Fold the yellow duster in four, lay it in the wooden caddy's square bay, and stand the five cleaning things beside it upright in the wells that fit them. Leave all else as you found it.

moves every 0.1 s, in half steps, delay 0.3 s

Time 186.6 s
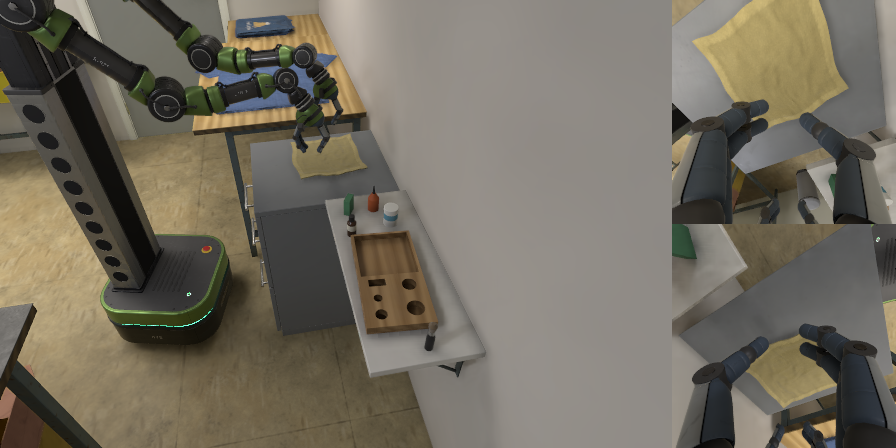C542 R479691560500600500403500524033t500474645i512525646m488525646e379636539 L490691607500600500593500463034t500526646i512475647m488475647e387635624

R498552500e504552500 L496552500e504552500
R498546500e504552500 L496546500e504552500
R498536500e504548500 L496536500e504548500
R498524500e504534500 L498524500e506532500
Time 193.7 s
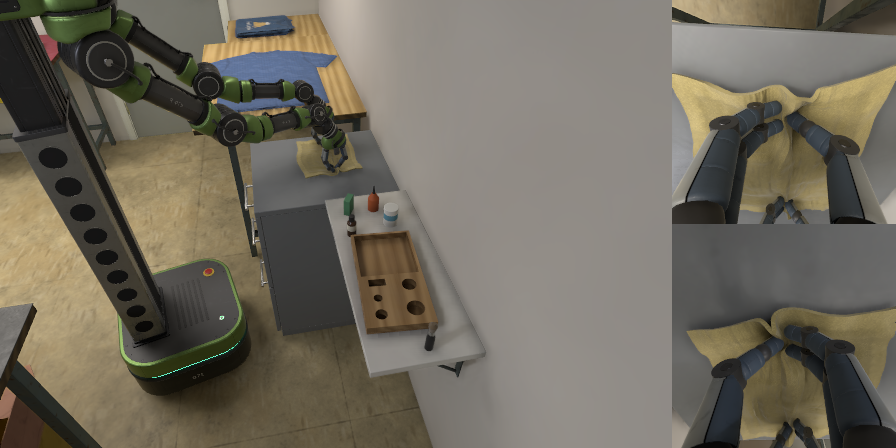C542 R496731591500600501403500476000t500492645i512508647m488508646e419651529 L485731637501600500599499513001t500510645i512490646m488493647e389651607

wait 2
R498494494 L496492500
R498480494 L496480500
R498462494 L496460500
R498442496 L496442500
R496422496 L496420500
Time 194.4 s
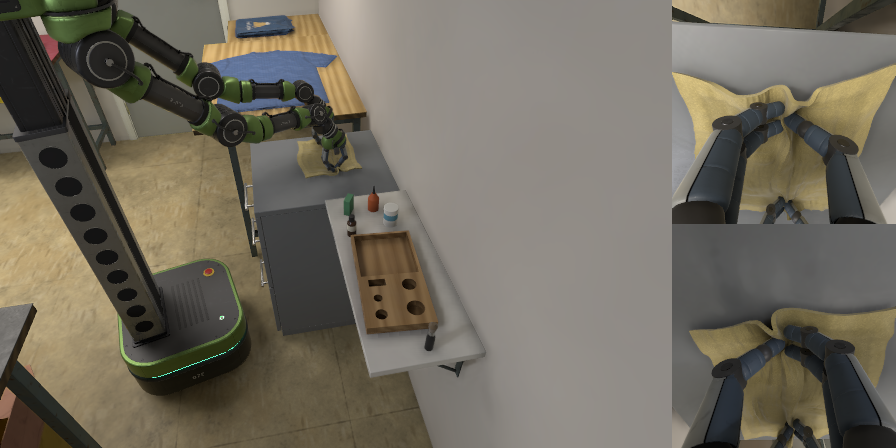C542 R496730591500600501403500476000t500492645i512508647m488507646e419651529 L485731637501600500599499513000t500509644i512492646m488494646e389651607

R496408496 L496406500
R496398496 L498396500
R498394496 L498394500
R500394496 L496394500
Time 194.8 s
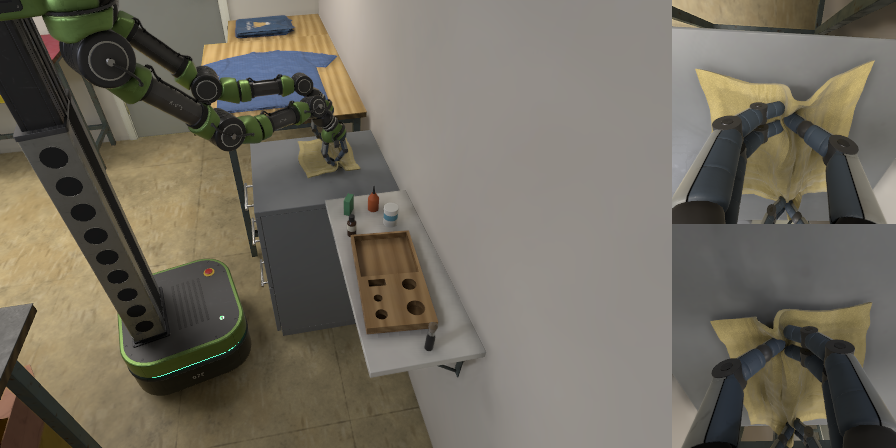C542 R496722591500600500403500477000t500493644i512508647m488507646e417653527 L485722637501600500599499513000t500509644i512492646m488494646e386654606

R498400496 L496396502
R498414498 L496410502
R498432498 L496428502
R498458498 L496454500
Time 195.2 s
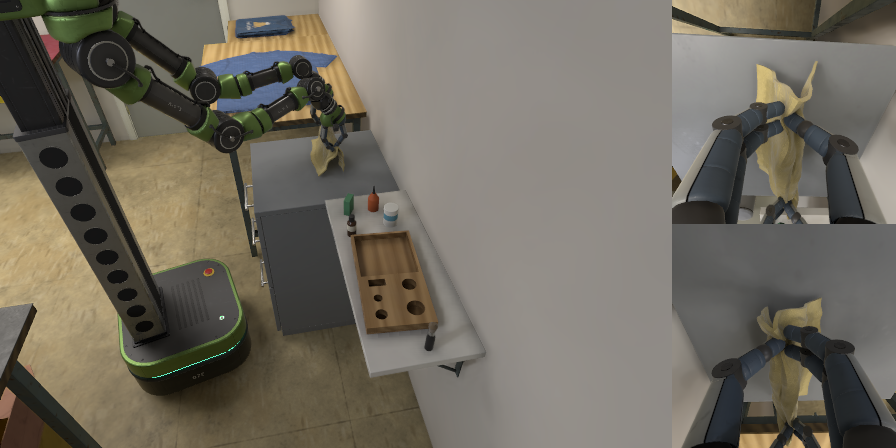C542 R496705591500600500403500477000t500493644i512508647m488507646e416655526 L485706636501600500599499513000t500509644i512492646m488494646e385655605

R500478498
hold
L498494502
hold
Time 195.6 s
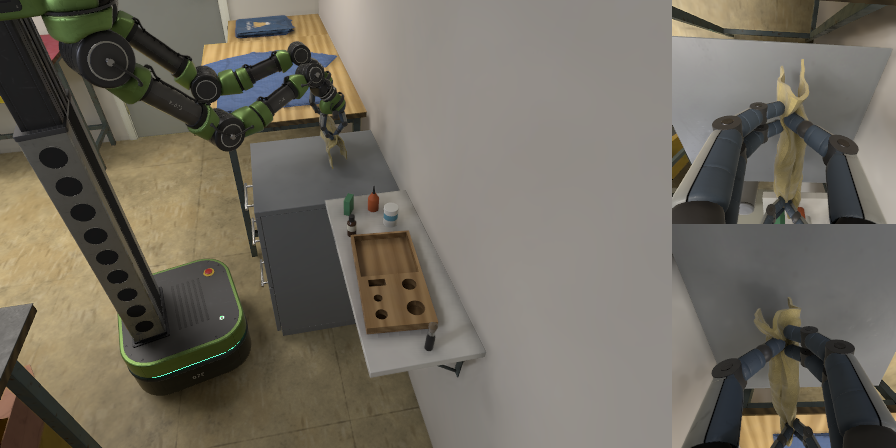C542 R496695591500600500403500477000t500493644i512508647m488507646e417654527 L485695637501600500599499513000t500509644i512492646m488494646e386654606

hold
hold
R490512494 L490510500502500502500
R482524491 L480522497
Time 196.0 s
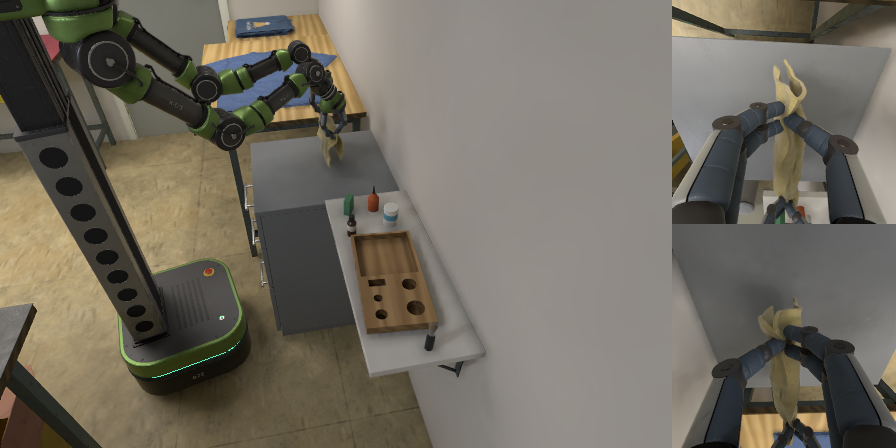C542 R496695591500600500403500477000t500493644i512508647m488507646e417653527 L485695637500600500599500513000t500509644i512492646m488494646e386654606

R463538484498500500500 L460536492
R447544482 L444540490
R431548479 L430544487
R427548479 L425544485
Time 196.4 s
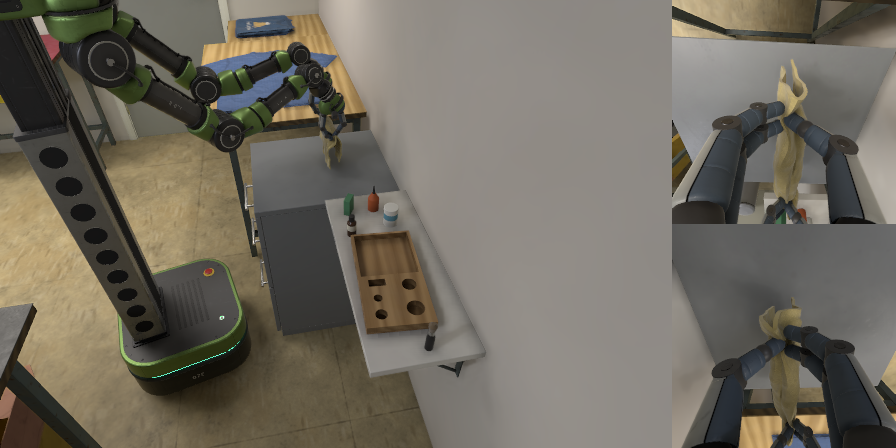C542 R495697590500600500403500477000t500493644i512508647m488507646e416654527 L484697636500600500599500513000t500509644i512492646m488494646e386654606

R427552481 L425548485
R429556481 L427552485
R433560481 L430556487
R435562481 L434560487
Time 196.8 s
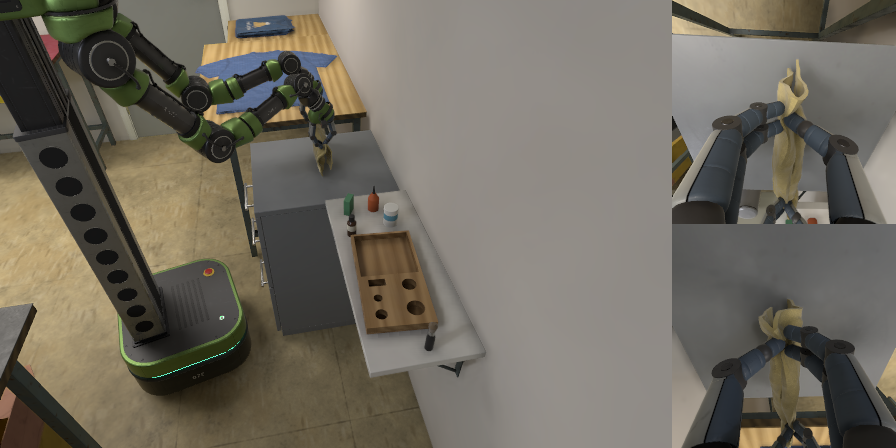C542 R485704588500600500403500476000t500493644i512508647m488507646e409660522 L474704634500600500599500513000t500509644i512492646m488494646e377661603

R437564481 L436562487
R439566483 L436564487
R439568481 L438564487
R441566482 L438562487
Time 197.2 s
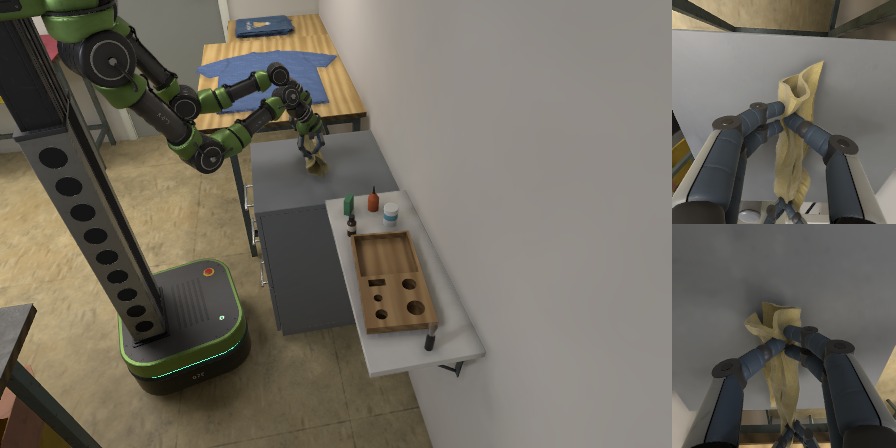C542 R474713585500600500403500477000t500493644i512508647m488507646e401666517 L463713631500600500599500513000t500509644i512492646m488494646e366668599

R449558484 L446554490
R459548486 L456544492
R472532491 L472528495
R484518493
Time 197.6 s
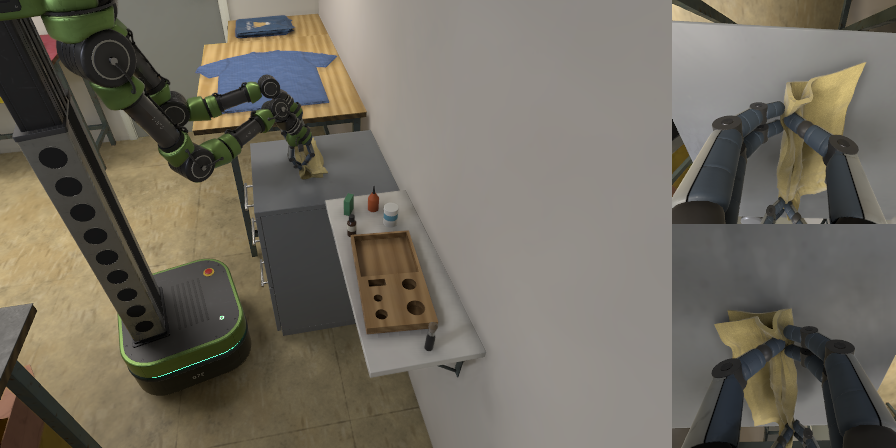C542 R466722583500600500403500476000t500493644i512508647m488507646e395670512 L455722629500600500599500513000t500509644i512492646m488494646e357672596

hold
L496498502
hold
hold
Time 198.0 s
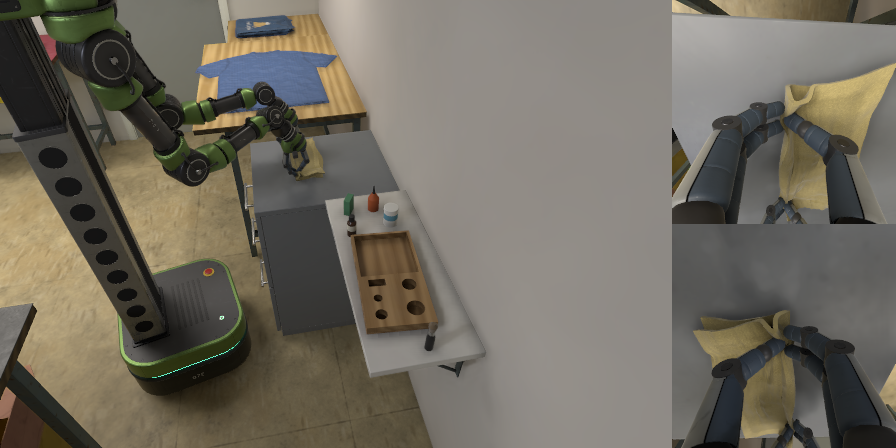C542 R461728582500600500403500477000t500493644i512508647m488507646e391671509 L450728628500600500599500513000t500509644i512492646m488494646e352673594

R488500494t500522487i500480490m500483491 L486496499t500479488i500516492m500517491
R476498491t500507495i500495496m500497497 L474496497t500496496i500501497m500500497
R462496488t500488500i500511499m500512500 L462492492t500517501i500482501m500481501
R457486484500502500500t500482501i500517500m500518501 L456488492502502500500t500524502i500476501m500477501
R459464476500508500500t500480502i500518501m500518501 L462480492502512500500t500526502i500477501m500474501
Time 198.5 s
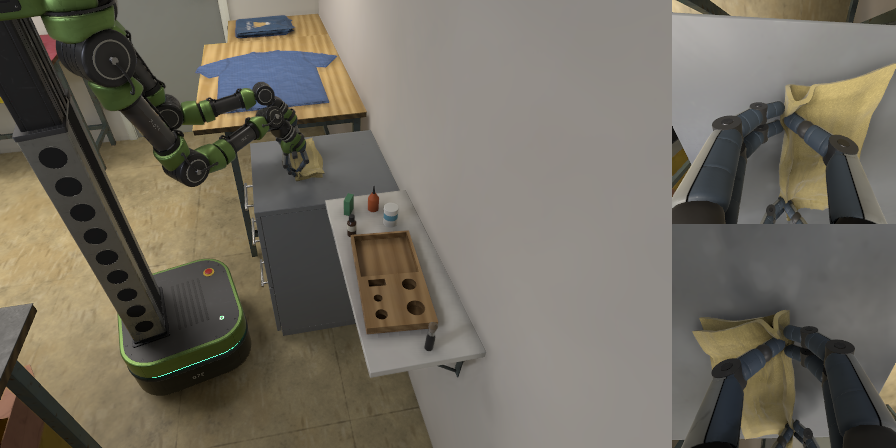C542 R461728582500600500403500477000t500493644i512508647m488507646e391672509 L450728628500600500599500513000t500509644i512492646m488494646e351674594

R469436467500518500500t500488501i500511501m500510501 L472472493500524500500t500513501i500488500m500486500
R485432435500526500500t500496500i500503500 L486464493500536500500t500504500m500495500
R496440402500530500500 L494460492500542500500
R501456376500532500500t500501500 L504460488500546500500t500499500
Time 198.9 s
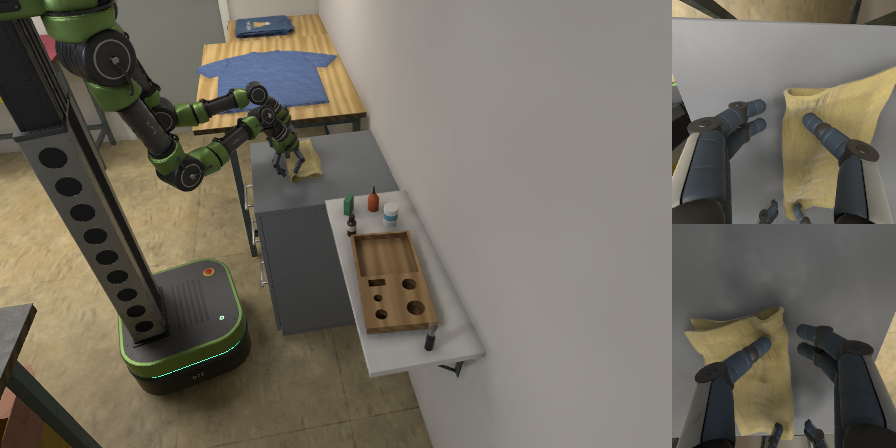C542 R454725579500600500402500479032t500475645i512524647m488524647e387673506 L443727627500600501599500510045t500532645i512470647m488470647e346675592

R502462364500534500500 L511460482500548500500
R504466360500534500500 L519466477500548500500
R504468360498534500500 L523476473500548500500
R504468360498534500500 L527486469500548500500
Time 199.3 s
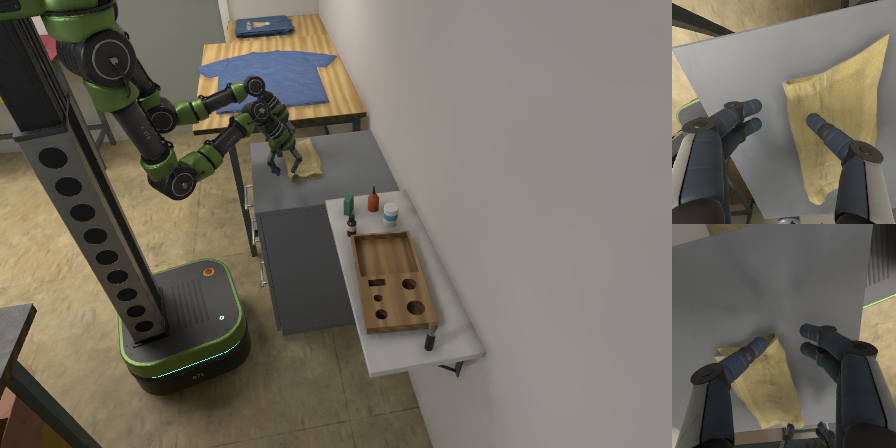C542 R453716565500600500400500495035t500473645i512525647m488525647e383675498 L442721626500600501599500488048t500534646i512468647m488468647e346675593

R504466360498534500500 L529492469498548500500
R504466360498534500500 L531494467498548500500
R504466362498534500500 L531496467500548500500
R504466362498534500500 L531498467500548500500
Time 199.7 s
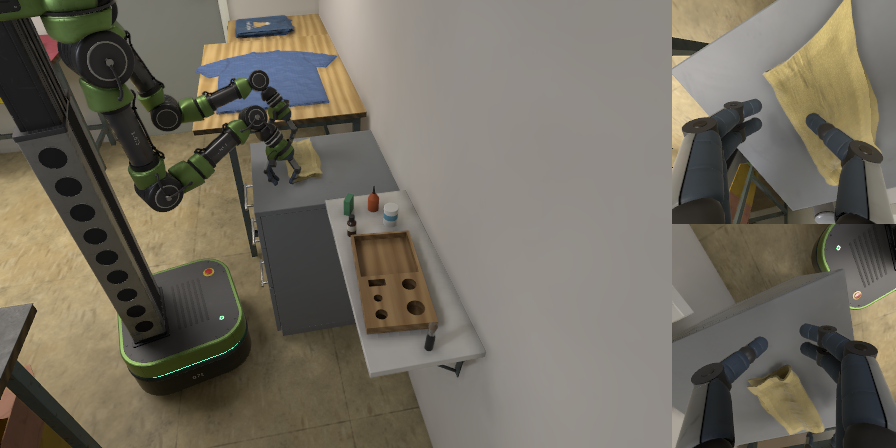C542 R454711542500600500401500514035t500473645i512525647m488525647e377677488 L446717622500600501592500462048t500533646i512468647m488468647e350674595

R504466362500534500500 L531498467500548500500
R504466360500534500500 L531498469498548500500
R504466360498534500500 L531498467500548500500
R504468360498534500500 L531498467500548500500
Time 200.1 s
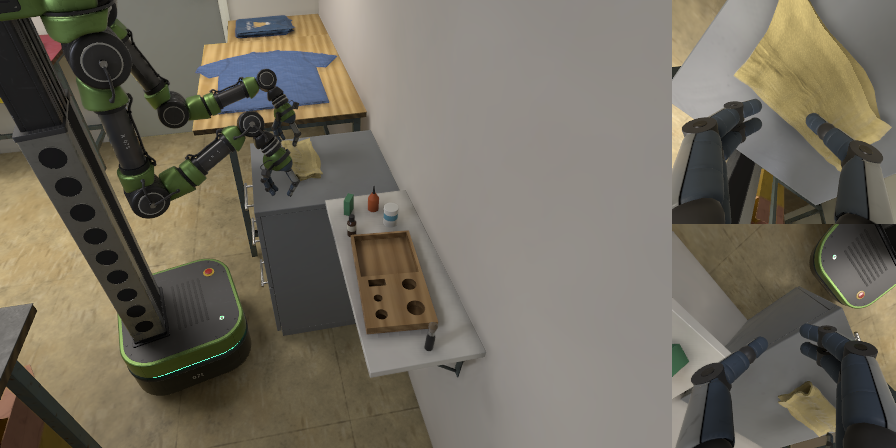C542 R455705520500600500405500532035t500473645i512525647m488525647e370677483 L452717617500600501579501439048t500533646i512468647m488468647e356672596

R504468362498534500500 L531498467500548500500
R503468368498532500500 L531496469498548500500
R503470378498530500500 L531496469498546500500
R502474400498524500500 L529498469498546500500
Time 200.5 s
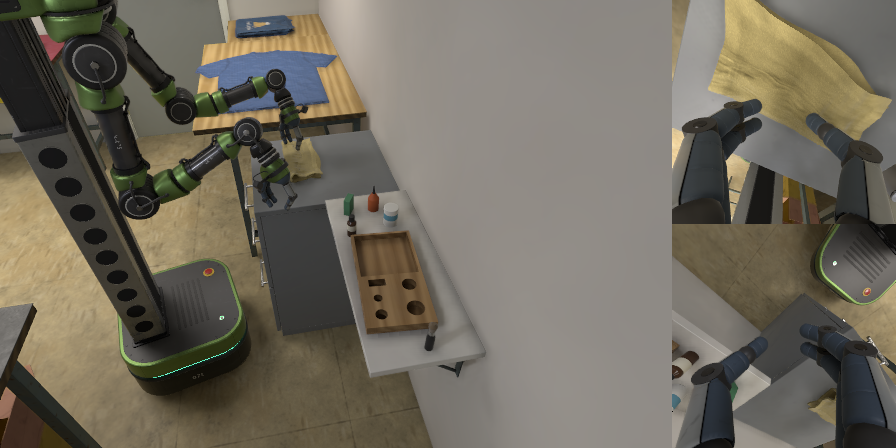C542 R456700498500600501413500549035t500473645i512525647m488525647e365677482 L457717611500600501560501420048t500533646i512468647m488468647e364669598

R501482426498518500500 L527498471500542500500
R500488456 L521498477500534498500
R499494480498506500500 L515498483500526498500
hold
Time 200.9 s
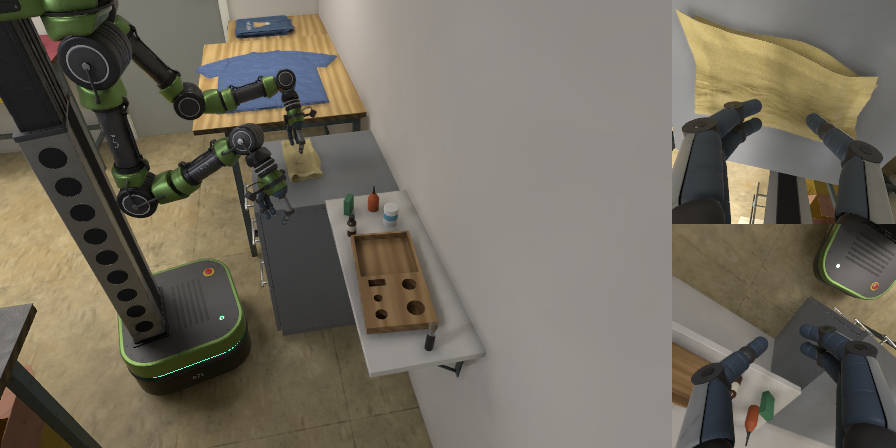C542 R457696479500600501422500562035t500473645i512525647m488525647e365677483 L462717607500600500537500407048t500533646i512468647m488468647e372665598

R498498498
hold
hold
hold
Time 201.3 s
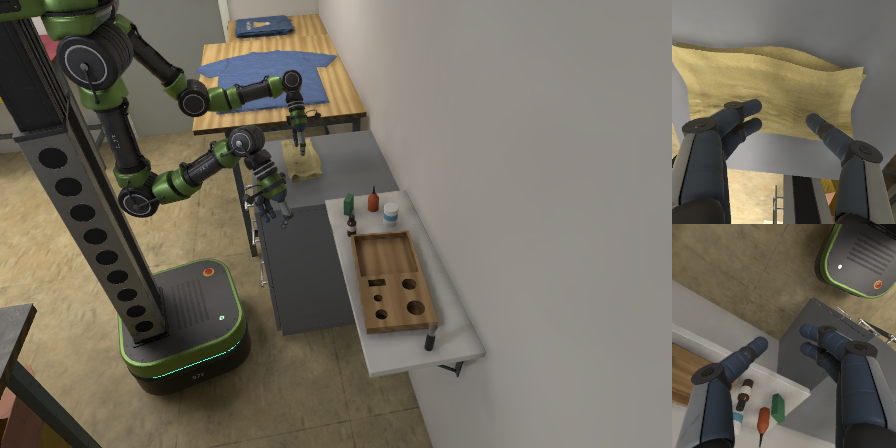C542 R457695475500600500424500565035t500473645i512525647m488525647e366677484 L465717604501600500525500403048t500533646i512468647m488468647e376663598

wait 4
R498500504 L500498502
hold
hold
hold
R498498500
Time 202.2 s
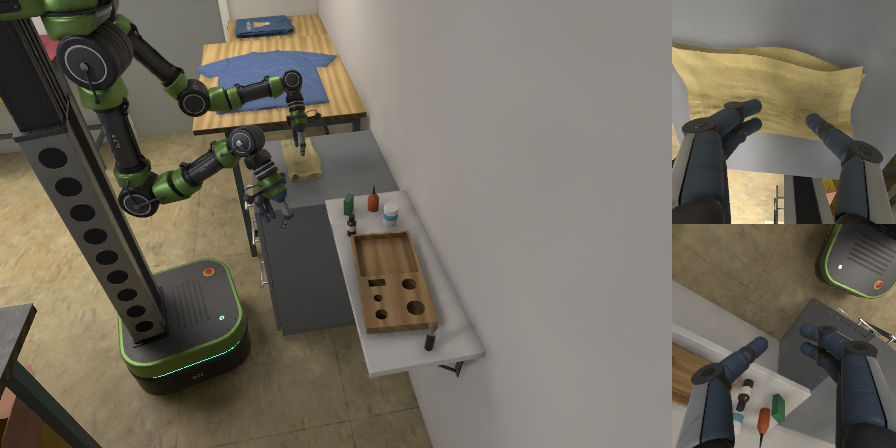C542 R457695475500600500424500565035t500473645i512525647m488525647e367677484 L465717604501600500524500403048t500533646i512468647m488468647e377662598

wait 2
L494510500
L492524502500502502500
L488544502
L490558504
L490560502500502500500
L494552502
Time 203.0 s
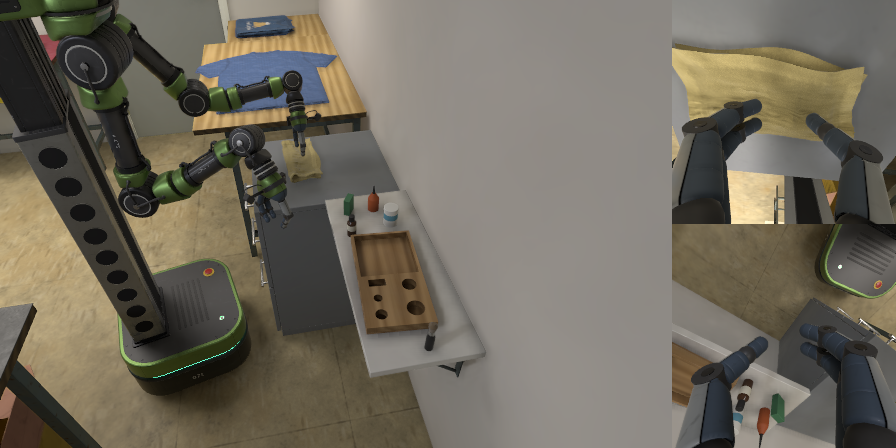C542 R457695476500600500424500565035t500473645i512525647m488525647e367677484 L465718604501600500524500403048t500533646i512468647m488468647e377662599

L496540500
L498530500
hold
hold
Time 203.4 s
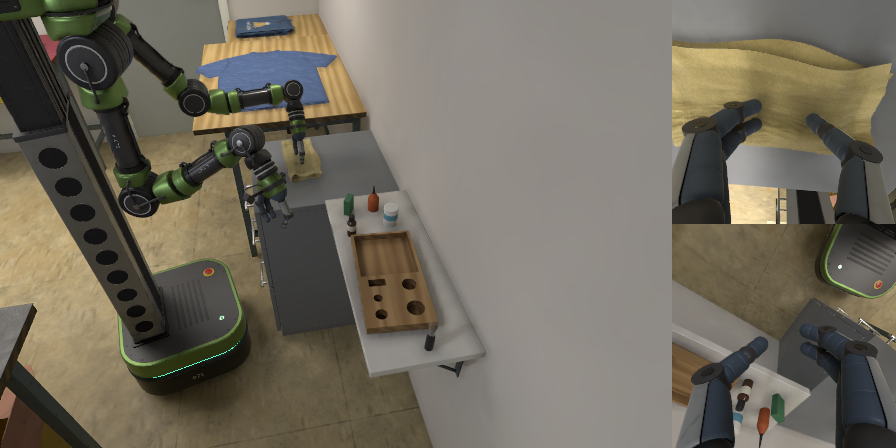C542 R458695476500600500424500565035t500473645i512525647m488525647e367677484 L463727604500600500522500403048t500533646i512468647m488468647e377662599

hold
hold
Lt500496500i500504500m500504500
Lt500495500i500505500m500505500
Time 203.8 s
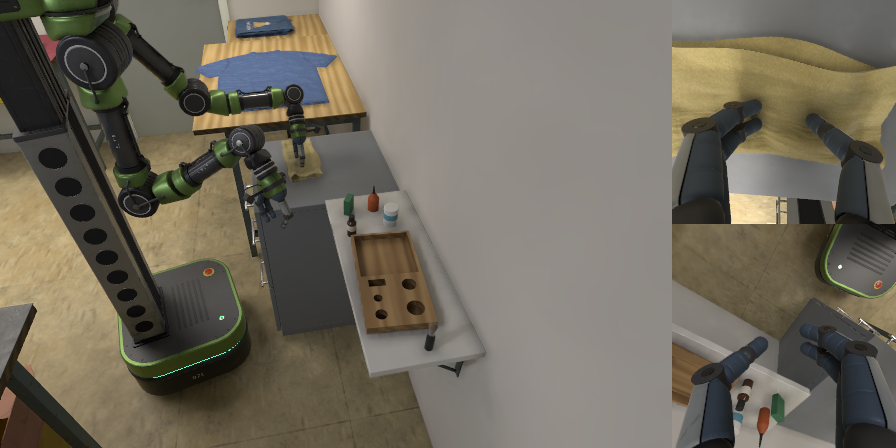C542 R457695475500600500424500565035t500473645i512525647m488525647e367677484 L463730605500600500522500403048t500533645i512468646m488468647e377662599

hold
L496506500t500495500i500505500m500505500
Lt500495500m500505500
Lt500495500i500504500m500505500
Lt500495500i500504500m500505500
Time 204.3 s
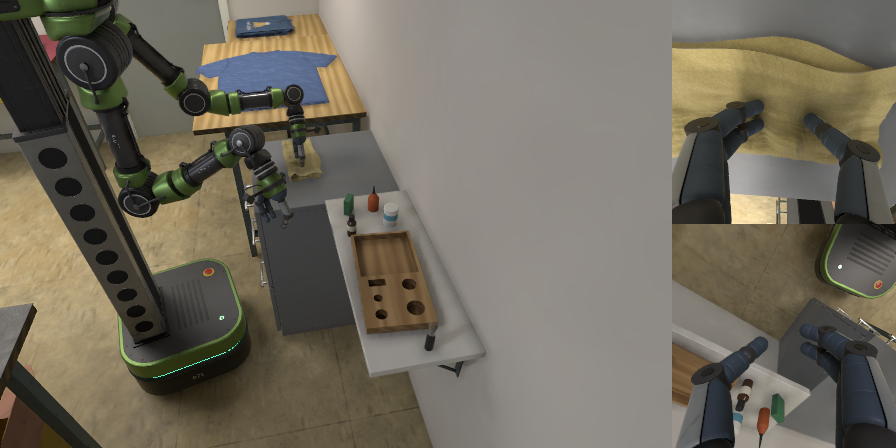C542 R457695476500600500424500565035t500473645i512525647m488525647e367677484 L464730605500600500522500403042t500530645i512471646m488471646e377662599

Lt500495500i500504500m500505500
Lt500495500i500504500
Lt500495500i500504500m500505500
Lt500495500i500504500
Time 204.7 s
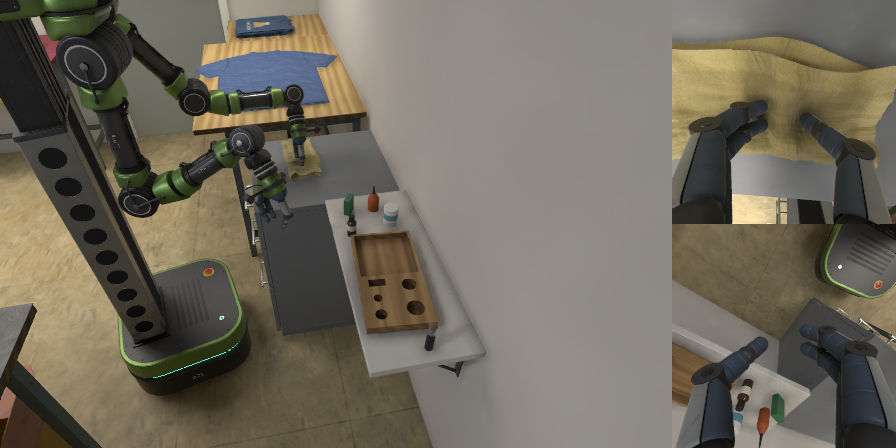C542 R457695475500600500424500565035t500473645i512525647m488525647e367677484 L464730605500600500522500403033t500525645i512474646m488475646e377662599

Lt500495500i500504500m500504500
Lt500495500m500504500
Lt500495500i500504500m500504500
Lt500495500m500504500
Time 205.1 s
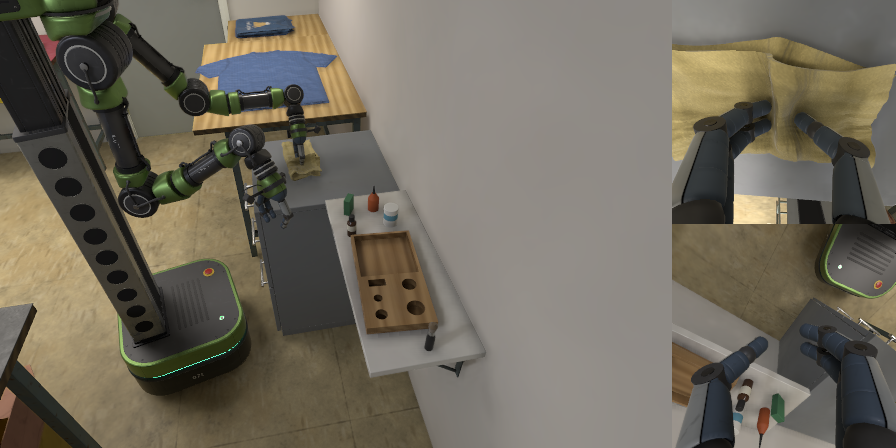C542 R457695475500600500424500565035t500473645i512525647m488525647e367677484 L464730605500600500522500403023t500520645i512478646m488480646e377662599

Lt500495500i500504500m500505500
Lt500500499i500504500
Lt500501500i500504500m500505500
Li500505500m500505500
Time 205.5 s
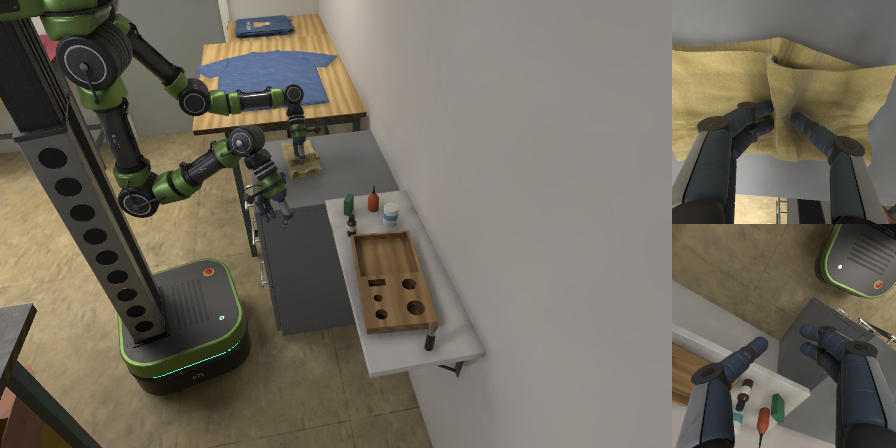C542 R457695475500600500424500565035t500473645i512525647m488525647e367677484 L464730605500600500522500403018t500516646i512481646m488482646e377662599

Li500505500m500506500
Li500505500m500506500
Li500506500m500506500
Li500506500m500507499
Li500507500m500502499
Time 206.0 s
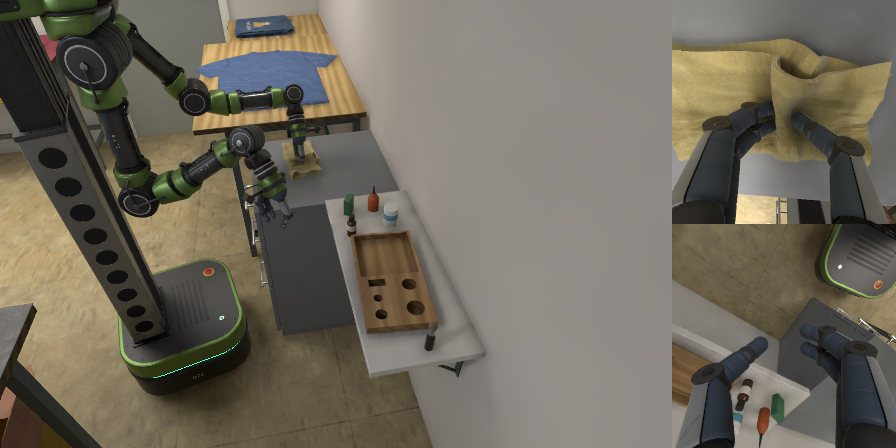C542 R457695476500600500424500565035t500473645i512525647m488525647e367677484 L464730605500600500522500403014t500516646i512484647m488486647e377662599

Li500507499
Li500508499
Lt500494498i500507497m500506498
Lt500483492i500514493m500515494
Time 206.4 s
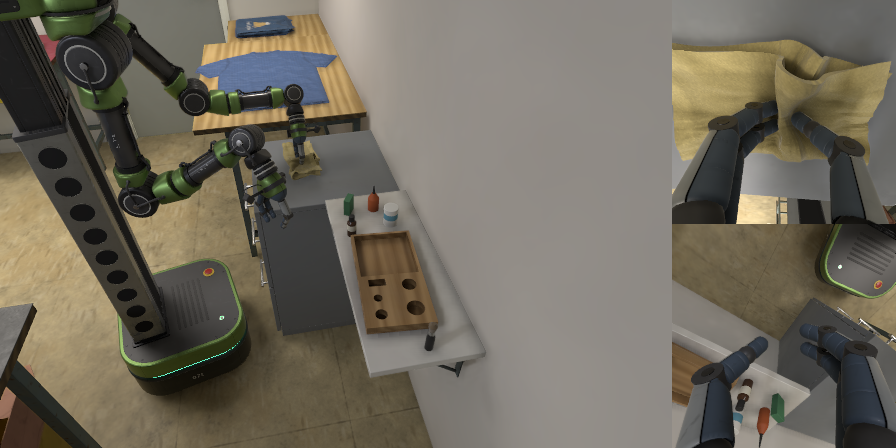C542 R457695476500600500424500565035t500473645i512525647m488525647e367677484 L464730605500600500522500403012t500517646i512487648m488489648e377662599

Lt500474487i500521489m500522490
Lt500474486i500521489m500521490
hold
hold
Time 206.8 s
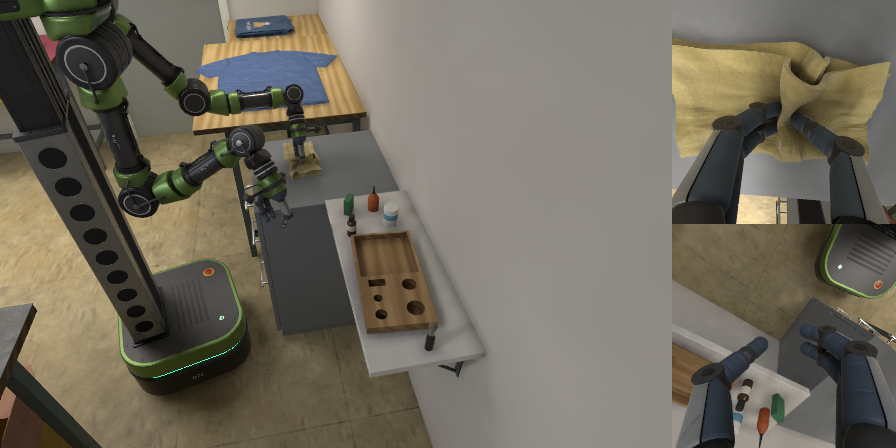C542 R457695475500600500424500565035t500473645i512525647m488525647e367677484 L464730605500600500522500403005t500514645i512492646m488492646e377662599

L496494498m500519490
L496480498
L496460498
L498440500i500519490
L498420500
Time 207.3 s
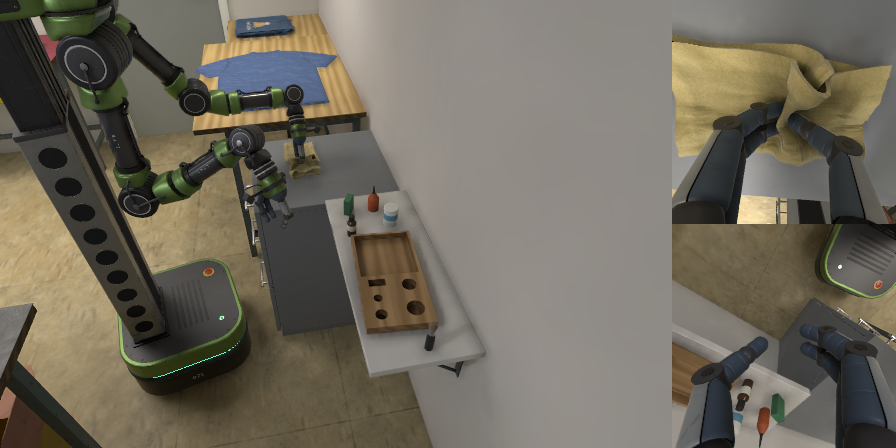C542 R457695476500600500424500565035t500473645i512525647m488525647e367677484 L464730605500600500522500403002t500512644i512493646m488493646e377662599

L498404500
L498394500
L498390500500500498500
L496388500500500492500
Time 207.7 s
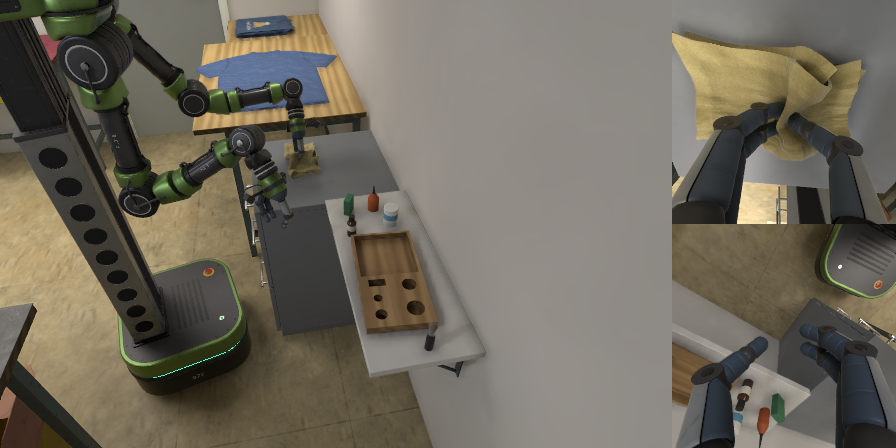C542 R458695476500600500424500565035t500473645i512525647m488525647e367677484 L463724604500600500522500403001t500512644i512493646m488493646e376663599

L496388500501500486500
L494388500503500480500
L494390500503500480500
L494390494503500482500
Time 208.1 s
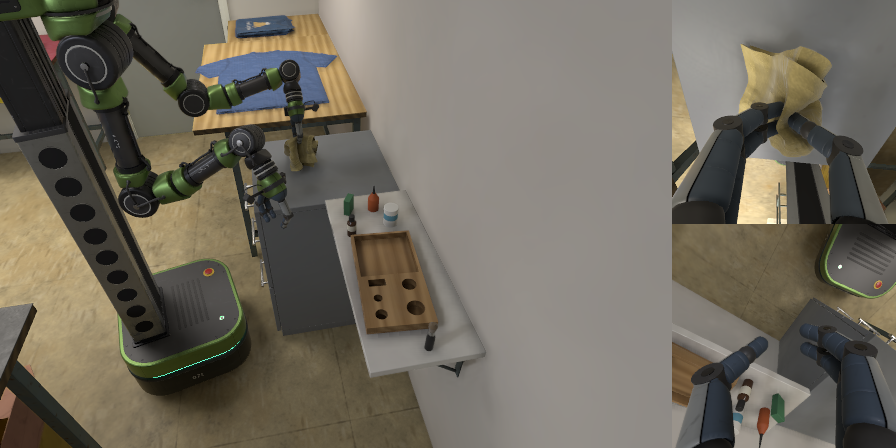C542 R457695476500600500424500565035t500473645i512525647m488525647e367677484 L463706604502600500522500403001t500512644i512493646m488493646e376663599

L493394482500500488500
L490404456498496492500
L485418429496492498500
L482436405496490504500
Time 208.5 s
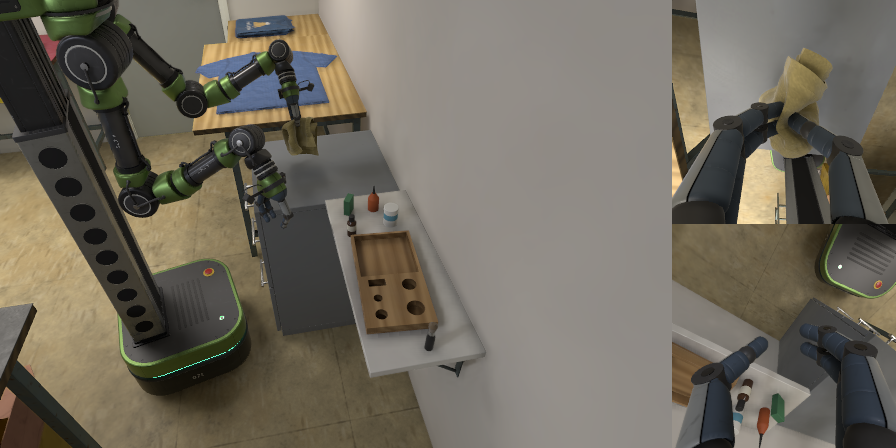C542 R457695476500600500424500565035t500473645i512525647m488525647e367677484 L463688604512599502522499403001t500512644i512493646m488493646e375663599

L479448391496488512500
L481458391495488518500
L482464399497490520500
L487472423497492520500
